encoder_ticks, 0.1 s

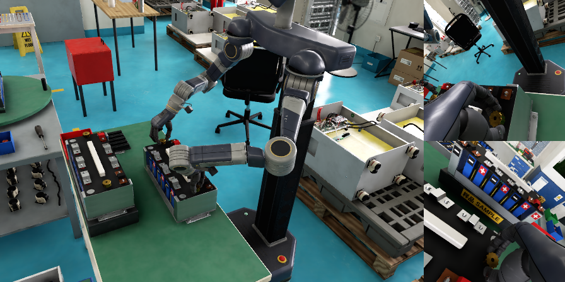R joints 69 40 -98 112 18 -72 41, 455 -167 138, 0 3 -100, 100 6 0, 21, tips 14 28 124, 24 63 126, 6 64 125, -10 43 56, -22 41 51. L joints 38 68 -90 65 105 -94 -110, 449 169 136, 0 -1 -100, 73 68 -1, 20, tips 14 -29 124, 23 -64 125, 6 -64 124, -10 -43 56, -22 -42 51. Torso joints 677. Base. Camera 869 1011 962, -41 -73 -55, -89 46 6
2829,2502,931,3324,2256,1234,2509,21,14,28,124,24,63,126,6,64,125,-10,43,56,-22,41,51,2479,2818,1029,2784,3240,983,793,20,14,-29,124,23,-64,125,6,-64,124,-10,-43,56,-22,-42,51,677,0,0,2048

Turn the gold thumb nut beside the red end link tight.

2687,2403,1022,3304,2053,1027,2755,5,17,39,121,23,57,124,6,59,123,-10,43,56,-21,41,51,2376,2852,1000,2714,3218,880,571,5,17,-45,120,22,-54,123,6,-57,122,-10,-43,56,-21,-41,51,678,0,0,2048
